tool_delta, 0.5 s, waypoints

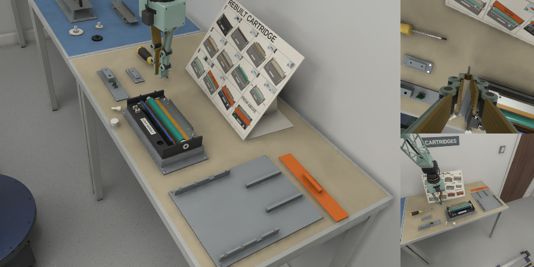R -64 709 1098, 1 100 0, 66 0 -75, 13. Base. Camera 818, 6 66 75, 100 -8 0

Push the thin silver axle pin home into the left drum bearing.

R469495498500499592487 B500500500
